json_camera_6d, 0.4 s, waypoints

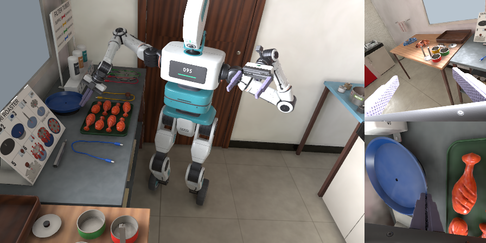R -585 -104 1625, -58 78 25, 81 56 14, 2. L 264 -131 1207, -59 70 -41, -75 -28 60, 128. Base. Camera 1793, 10 -81 -58
{"right": {"position": [-0.585, -0.104, 1.625], "rotation": [0.034, -0.284, 0.958, 0.814, 0.564, 0.138], "gripper": 0.002}, "left": {"position": [0.264, -0.131, 1.207], "rotation": [-0.300, -0.661, -0.688, -0.752, -0.280, 0.597], "gripper": 0.128}, "base": [0.000, 0.000, 0.000]}

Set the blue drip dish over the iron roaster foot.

{"right": {"position": [-0.586, -0.097, 1.630], "rotation": [0.033, -0.286, 0.958, 0.810, 0.569, 0.143], "gripper": 0.000}, "left": {"position": [0.264, -0.131, 1.207], "rotation": [-0.299, -0.661, -0.688, -0.752, -0.280, 0.596], "gripper": 0.128}, "base": [0.000, 0.000, 0.000]}
